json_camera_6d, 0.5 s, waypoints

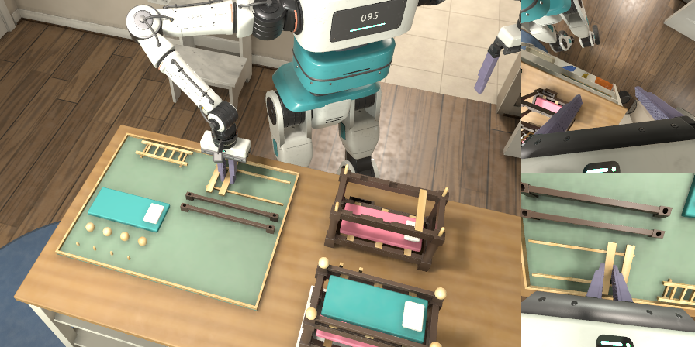R -94 12 1515, 0 61 80, -96 -23 18, 17. L 614 -234 1308, 0 60 80, 95 -25 19, 128. Base. Camera 1235, 0 -60 -80
{"right": {"position": [-0.094, 0.012, 1.515], "rotation": [-0.287, 0.762, -0.580, -0.958, -0.227, 0.176], "gripper": 0.017}, "left": {"position": [0.614, -0.234, 1.308], "rotation": [-0.310, -0.758, 0.574, 0.951, -0.247, 0.187], "gripper": 0.128}, "base": [0.000, 0.000, 0.000]}

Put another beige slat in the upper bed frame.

{"right": {"position": [-0.063, -0.014, 1.455], "rotation": [-0.279, 0.765, -0.581, -0.960, -0.221, 0.171], "gripper": 0.008}, "left": {"position": [0.614, -0.233, 1.308], "rotation": [-0.310, -0.758, 0.574, 0.951, -0.247, 0.187], "gripper": 0.128}, "base": [0.000, 0.000, 0.000]}
